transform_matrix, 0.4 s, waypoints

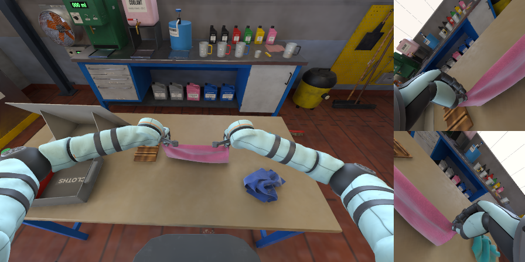R 485 -127 989, 0 0 -100, 100 -4 0, 0, tips 15 37 102, 18 46 105, 5 43 103. L 494 130 989, 0 0 -100, -100 4 0, 0, tips 14 -35 103, 18 -47 105, 3 -45 104. Base. Head 0 45. Camera 88 0 1498, 69 0 -73, 0 -100 0
right matrix: 0.045 0.999 -0.001 0.485 0.999 -0.045 -0.003 -0.127 -0.003 -0.001 -1.000 0.989; gripper: 0.000; thumb: 0.015 0.037 0.102; index: 0.018 0.046 0.105; middle: 0.005 0.043 0.103
left matrix: -0.038 -0.999 0.003 0.494 -0.999 0.038 -0.003 0.130 0.003 -0.003 -1.000 0.989; gripper: 0.000; thumb: 0.014 -0.035 0.103; index: 0.018 -0.047 0.105; middle: 0.003 -0.045 0.104
base: 0.000 0.000 0.000
head: 0.001 0.785

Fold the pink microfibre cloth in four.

right matrix: 0.031 1.000 0.005 0.525 1.000 -0.031 -0.003 -0.126 -0.003 0.005 -1.000 1.019; thumb: 0.018 0.067 0.083; index: 0.016 0.023 0.092; middle: 0.004 0.035 0.099
left matrix: -0.030 -1.000 0.002 0.531 -1.000 0.030 -0.003 0.132 0.003 -0.002 -1.000 1.020; thumb: 0.018 -0.067 0.084; index: 0.016 -0.023 0.092; middle: 0.004 -0.037 0.099
